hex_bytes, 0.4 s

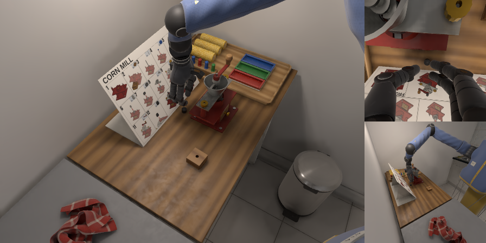R 12 787 780, 7 100 2, -53 5 -85, 22, tips 0 -24 176, 15 20 177, -15 20 177. Base. Camera 873, 0 77 64, 100 0 0

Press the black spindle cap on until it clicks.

7E981EA0981C82684DD4C80082A80980080080080080D80A800800800
